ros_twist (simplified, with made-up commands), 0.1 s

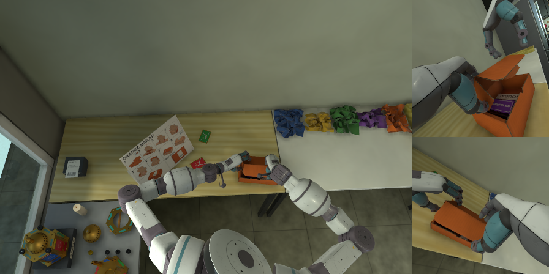R 676 -69 1016, -2 0 -100, 98 20 -2, 73, tips 21 11 153, 30 105 154, 6 104 154. L 713 71 936, 41 -48 -78, -67 41 -61, 56, tips 21 -19 153, 29 -96 155, 6 -94 154. Base. Camera -19 67 2578, 45 15 -88, 29 -96 -1

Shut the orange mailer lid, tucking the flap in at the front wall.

right_twist: {linear: {x: 0.121, y: 0.049, z: 0.006}, angular: {x: -0.02, y: 0.30, z: 0.01}}
right_gripper: {position: 0.073}
right_thumb: {thumb_x: 0.000, thumb_y: 0.000, thumb_z: 0.000}
right_index: {index_x: 0.000, index_y: 0.000, index_z: 0.000}
right_middle: {middle_x: 0.000, middle_y: 0.000, middle_z: 0.000}
left_twist: {linear: {x: 0.000, y: 0.000, z: 0.000}, angular: {x: 0.00, y: 0.00, z: 0.00}}
left_gripper: {position: 0.054}
left_thumb: {thumb_x: 0.000, thumb_y: 0.000, thumb_z: 0.000}
left_index: {index_x: 0.000, index_y: 0.000, index_z: 0.000}
left_middle: {middle_x: 0.000, middle_y: 0.000, middle_z: 0.000}
cmd_vel: {linear: {x: 0.000, y: 0.000}, angular: {z: 0.00}}
